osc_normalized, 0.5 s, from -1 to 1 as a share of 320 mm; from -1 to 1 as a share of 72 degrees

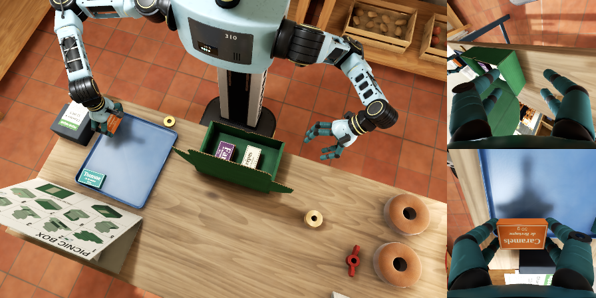R 388 -329 933, 0 0 -100, 100 -1 0, 70, tips 18 -42 131, 19 44 131, -19 44 131, -19 -42 131. L 246 376 970, 35 -57 -74, 25 82 -51, 67, tips 19 42 131, 19 -42 131, -19 -42 131, -19 42 131. Base. Camera 692 250 1960, -31 -15 -94, -35 94 -3

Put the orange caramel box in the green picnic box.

[-0.094, 0.438, 0.076, 0.000, 0.002, 0.015, 0.02, 0.000, 0.000, 0.000, 0.000, 0.000, 0.000, 0.000, 0.000, 0.000, 0.000, 0.000, 0.000, 0.000, 0.000, 0.000, 0.000, 0.000, 0.000, -0.22, 0.000, 0.000, 0.000, 0.000, 0.000, 0.000, 0.000, 0.000, 0.000, 0.000, 0.000, 0.000, 0.000, 0.000, 0.000]
